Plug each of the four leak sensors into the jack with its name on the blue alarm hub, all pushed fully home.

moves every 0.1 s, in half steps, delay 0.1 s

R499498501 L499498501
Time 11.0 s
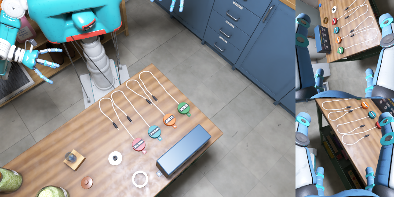C564 R393706392584554498472539412126t500427623i572500623m500572623r428500623e309735409 L518676452461559430417510555126t500573623i573500623m500427623r427500623e546704529

R499492501e486486500 L499492501e502504486
R500478503e467456500 L499478501e506502464
R501460501e456430500 L500462500e506492453
R500450500e458418501 L500450500e506478453
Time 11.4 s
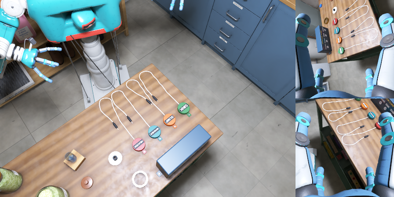C564 R393701392584554498472539412126t500427623i572500623m500572623r428500623e303726409 L517671452461559430417510554126t500573623i573500623m500427623r427500623e547704523

R499448501e463418501 L499446501e504470457
R499452501e468424502 L499452501e503470462
R500462500e470432505 L500462500e499478466
R500476500e472446509 L500476500e496490469
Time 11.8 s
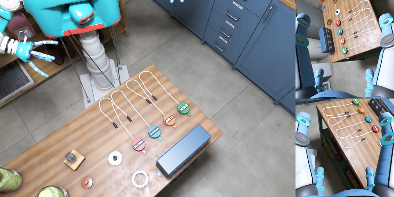C564 R393691392584554498472539412126t500427623i572500623m500572623r428500623e296709409 L517661452461559430417509554126t500573623i573500623m500427623r427500623e548697514

Re480470509 L500492500e497502480
Le498504490
hold
hold
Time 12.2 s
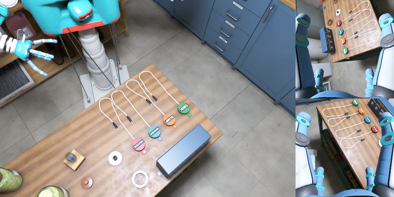C564 R393691392584554498472539412126t500427623i572500623m500572623r428500623e293705410 L517661452461559430417509554126t500573623i573500623m500427623r427500623e547698511

hold
B501500496
B505500484
B511500466
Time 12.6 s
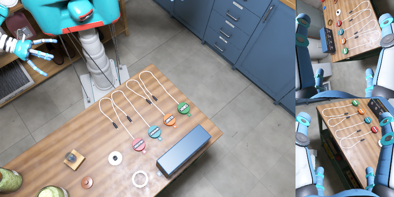C564 R392690391584554496471539413126t500427623i572500623m500572623r428500623e293705411 L517660450460559430417510555126t500573623i573500623m500427623r427500623e548697508

R497500497 B515499450
L498498493 B518498439
B521497433
B521496437
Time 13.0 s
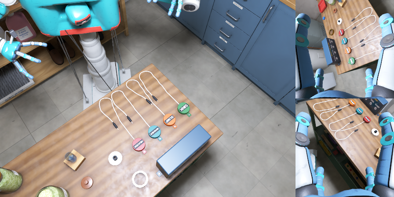C564 R376691387582554481456539419126t500427623i572500623m500572623r428500623e282705424 L510660422448559438428510569126t500573623i573500623m500427623r427500623e550697475

B520495446
B517493457
L501498503 B512492475
B506490494
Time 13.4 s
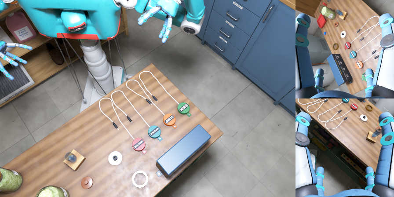C564 R363691385578554469444539427126t500427623i572500623m500572623r428500623e276705436 L500661399439559447440509579126t500573623i573500623m500427623r427500623e549697448

R504494506 L504496511
hold
hold
hold
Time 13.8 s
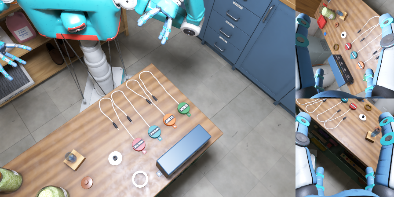C564 R363690385578554469444539427126t500427623i572500623m500572623r428500623e275705436 L500660399439559447440509579126t500573623i573500623m500427623r427500623e548697445

hold
hold
Lt500507496i498500499m500502499r502500499 B500500500
Lt500519489i490500503m500510503r510500503
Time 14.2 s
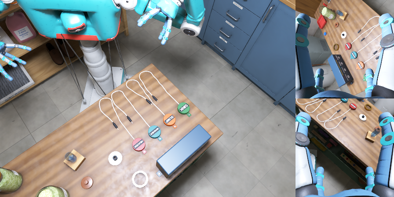C564 R363691384578554469444539427126t500427623i572500623m500572623r428500623e275705436 L500660399439559447440509579126t500574623i572500623m500428623r428500623e548697445

Lt500524482i478500505m500522505r522500505
Lt500518485i478500504m500522504r522500504
Lt500509492i477500503m500523503r523500503
Lt500503497i477500500m500523500r523500500
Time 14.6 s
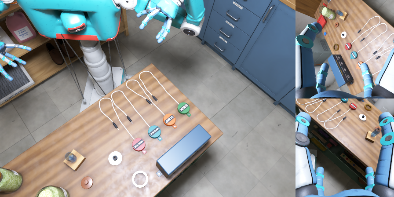C564 R363691384578554469444539427126t500427623i572500623m500572623r428500623e275705436 L500660399439559447440509579126t500596607i550500628m500450628r450500628e548697445

Li478500498m500522498r522500498
Li478500497m500522497r522500497
Li482500496m500521495r518500496
Lm500520493
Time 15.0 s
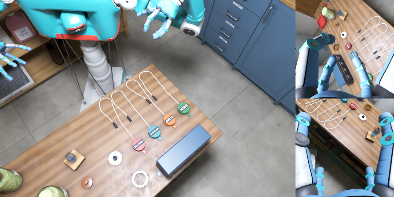C564 R363691384578554469444539427126t500427623i572500623m500572623r428500623e275705435 L500660399439559447440509579108t500597606i525500625m500475625r475500625e548697445

Li493500498m500520492r507500498
Lm500519490
Lm500518488
Lm500516487
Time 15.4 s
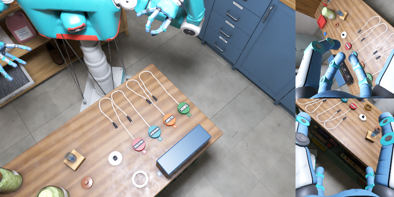C564 R363691384578554469444539427126t500427623i572500623m500572623r428500623e275705435 L500660399439559447440509579085t500597606i519500624m500498615r481500624e548697445

Lm500515486
L499496502m500513485
Lm500511485
Lm500507487
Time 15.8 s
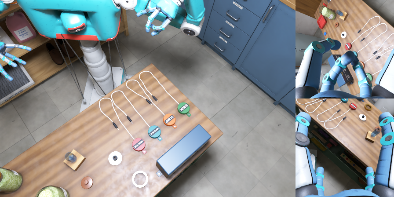C564 R363691384578554469444539427126t500427623i572500623m500572623r428500623e275705435 L500660399439559447440509579069t500597606i518500623m500514598r482500623e548697445

Lm500504490
Lm500502491
Lm500501492
L498496499m500500493
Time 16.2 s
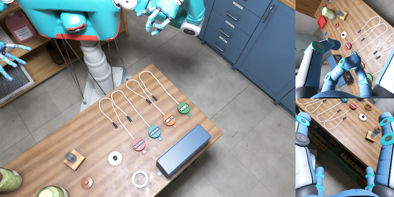C564 R363691384578554469444539427126t500427623i572500623m500572623r428500623e275705435 L500660399439559447440509579065t500597606i518500623m500518586r482500623e548697445

L493496497500502504500m500499493
L486498492501502507500
L480498487500504509500e498504499
L473496482501504513500e499502502
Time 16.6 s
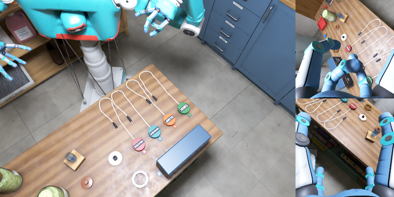C564 R363691384578554469444539427126t500427623i572500623m500572623r428500623e275705435 L497660397436557448441506580066t500597606i518500623m500517579r482500623e548698444

L468496479502504516500e498504499
L464496478501506518500e497506497
L459496474502506520500e497506497
L454496469503506523500e497508497
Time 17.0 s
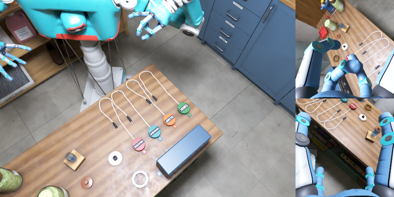C564 R363691384578554469444539427126t500427623i572500623m500572623r428500623e275705435 L489660392427548452444497583066t500597606i518500623m500517579r482500623e548698444

L451498468504506526500e495508496
L449498467504504530500e493512495
L448500464507504534500e494512498
L448502464509504534500e496512498
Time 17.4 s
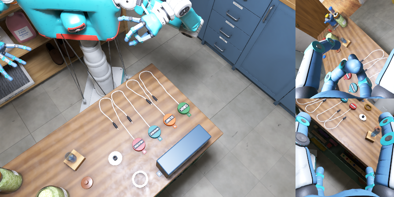C564 R363691384578554469444539427126t500427623i572500623m500572623r428500623e275705436 L479659385418535456448485584066t500597606i518500623m500517579r482500623e547699443

L447502462510502537500e495512496
L448504460511500540500e493516495
L450508459511498540500e493516497
L455514459513494541500e494516499
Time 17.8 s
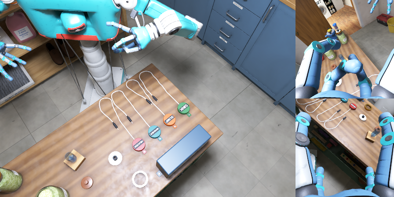C564 R363691384578554469444539427126t500427623i572500623m500572623r428500623e275705435 L468661376410514459456464583066t500597606i518500623m500517579r482500623e546702442

L458518460517492542500e494516499
L464524458518490545500e493518501
L468530458520488544500e492516499
L474538458521486542500e492516499
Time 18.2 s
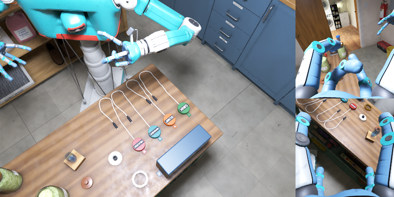C564 R363691384578554469444539427126t500427623i572500623m500572623r428500623e275705435 L458667365413489452468439572066t500597606i518500623m500517579r482500623e544706441

L481546459521482542500e493516501
L488554462524478541500
L495564467525476539500
L501572472525474537500
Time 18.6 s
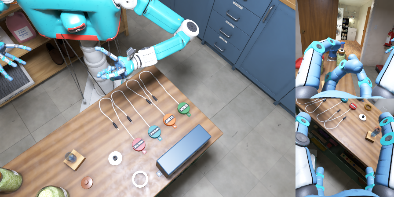C564 R363691384578554469444539427126t500427623i572500623m500572623r428500623e275705436 L456679356428474436480420556066t500597606i518500623m500517579r482500623e542710442

L508578477526472535500
L514578482527468533500e496510500
L522576484527464533500e496506494
L531570483526462531500e488514493
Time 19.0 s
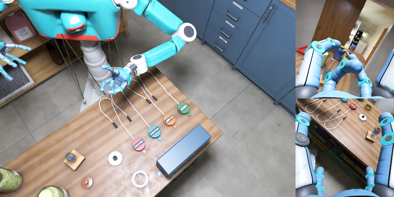C564 R363691384578554469444539427126t500427623i572500623m500572623r428500623e275705435 L460697351453472417492407536066t500597606i518500623m500517579r482500623e540714442

L537568481526460531500e482524492
L541564481527456529500e476526485
L542560479527454527500e471528481
L542560479528454525500e466528477
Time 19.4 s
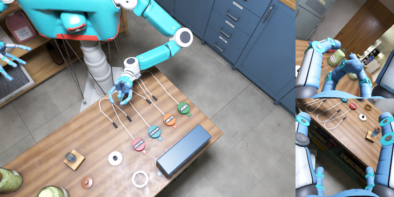C564 R363690384578554469444539427126t500427623i572500623m500572623r428500623e275705435 L469712347487483402505402517066t500597606i518500623m500517579r482500623e535719439

L538560482529454524500e464528473
L531560489532456521500e460528472
L522558494534460517500e458528471
L513556501535464515500e458524471
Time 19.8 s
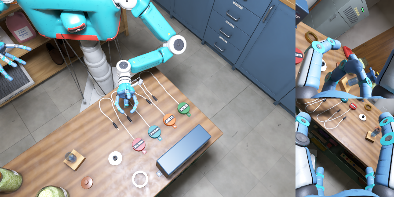C564 R363691384578554469444539427126t500427623i572500623m500572623r428500623e275705436 L477726344521506402518402498066t500597606i518500623m500517579r482500623e527725433

L506554507536468511500e458520471
L499550513537472510500e460518472
L494546519536476507500e461516474
L489538521534480506500e465512476
